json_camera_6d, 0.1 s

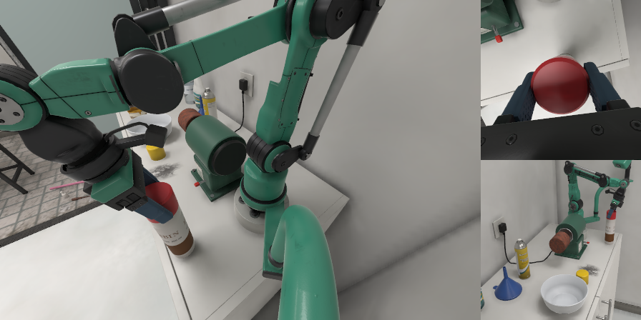R -127 64 254, 27 62 73, 48 57 -66, 49. Camera 395, 0 -76 -65
{"arm": {"position": [-0.127, 0.064, 0.254], "rotation": [0.834, -0.532, 0.147, 0.482, 0.573, -0.663], "gripper": 0.049}}

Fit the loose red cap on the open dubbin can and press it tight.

{"arm": {"position": [-0.127, 0.065, 0.254], "rotation": [0.834, -0.532, 0.146, 0.482, 0.573, -0.663], "gripper": 0.035}}
